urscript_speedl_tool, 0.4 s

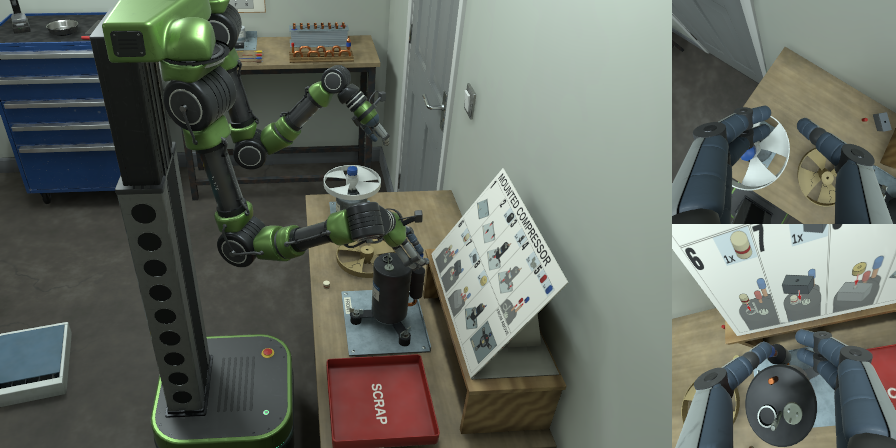R 211 954 1188, 63 77 8, -1 11 -99, 26, tips 0 -22 145, 12 21 147, -12 21 147. L 143 898 1685, 45 85 28, 52 0 -85, 29, tips 0 23 146, 12 -22 146, -12 -22 147. Base. Camera 2017, 0 59 81, 100 -1 0

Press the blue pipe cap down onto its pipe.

speedl(in_tool([-0.013, -0.004, 0.027, 0.00, 0.01, 0.00]), a=5) # right
rq_move(200) # right
set_thumb([0.000, 0.000, 0.000]) # right
set_index([0.000, 0.000, 0.000]) # right
set_middle([0.000, 0.000, 0.000]) # right
speedl(in_tool([0.000, -0.002, -0.001, 0.00, 0.00, 0.00]), a=5) # left
rq_move(196) # left
set_thumb([0.000, 0.000, 0.000]) # left
set_index([0.000, 0.000, 0.000]) # left
set_middle([0.000, 0.000, 0.000]) # left
set_base([0.000, 0.000, 0.000])
